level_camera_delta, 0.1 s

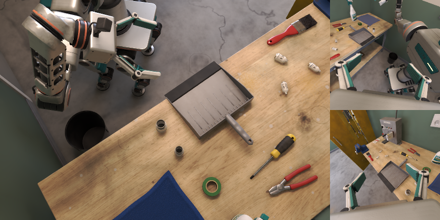R -53 668 401, 84 53 9, 7 5 -100, 131. L 91 677 991, -39 57 -72, -88 -1 47, 144. Camera 1038, -4 94 33, 100 4 0

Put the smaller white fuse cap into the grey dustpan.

R506538473504518509478 L500500500
